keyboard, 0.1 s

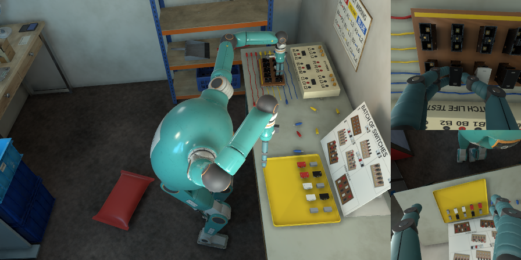R 148 1035 813, 0 100 0, 18 0 98, 126, tips 0 -75 146, 12 74 147, -12 74 147. L 353 1319 1618, 1 100 -3, 7 3 100, 16, tips 0 16 144, 12 -17 146, -12 -17 146. Base. Camera 2188, -9 74 67, 99 12 0

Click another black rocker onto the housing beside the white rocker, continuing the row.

L> f3 x15
